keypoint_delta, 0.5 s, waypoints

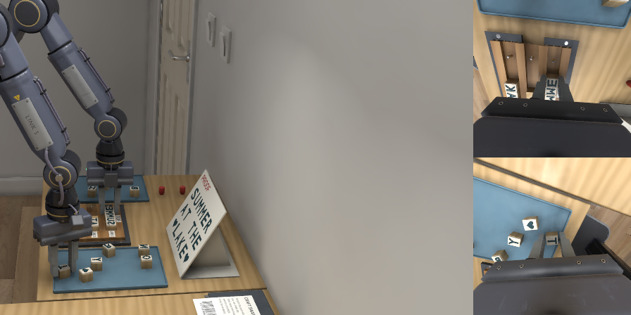R -308 770 1329, 0 100 0, -81 0 -58, 29. L -261 765 1624, 0 100 0, 97 0 23, 23. Base. Camera 796, 3 35 94, 100 -8 0

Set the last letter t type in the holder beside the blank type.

R501493500476500483523500517 L500495499511500502491501497 B500500500
